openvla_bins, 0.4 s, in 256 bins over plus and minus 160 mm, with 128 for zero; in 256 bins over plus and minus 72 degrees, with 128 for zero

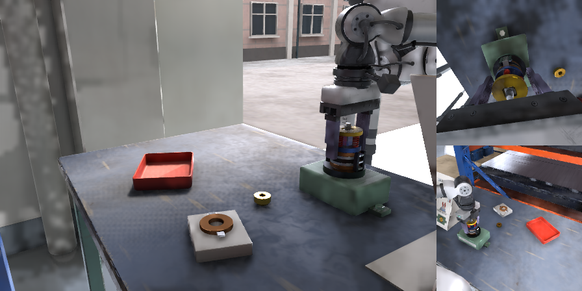R 246 5 649, 3 95 30, -85 18 -50, 71. Base. Camera 311, -3 -95 -30

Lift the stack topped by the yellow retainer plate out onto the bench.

128 128 128 128 128 128 118 128 128 128
